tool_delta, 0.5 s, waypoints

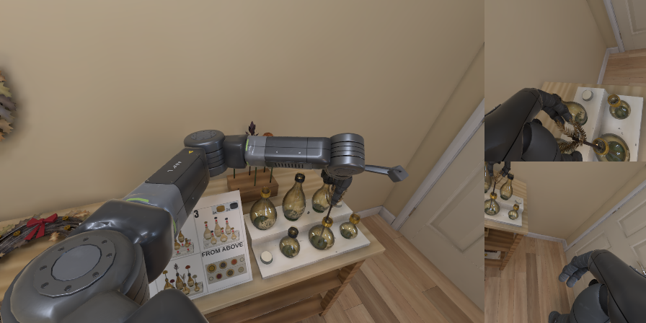R 533 230 -97, 0 100 0, 30 0 95, 43, tips 15 18 124, 24 76 126, 7 76 125, -10 40 66, -21 39 60. L 274 430 414, 1 100 -2, -47 -1 -88, 43, tips 15 -16 124, 24 -73 125, 7 -75 126, -10 -41 62, -21 -40 56. Base. Head 43 37. Camera 1495, 0 60 80, 100 0 0

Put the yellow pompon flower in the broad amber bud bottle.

R500500500500500500501t500501500i500499500r500500500l500500499 L500500500500500500523t500510500i500486500m500488500r500500503l500500502
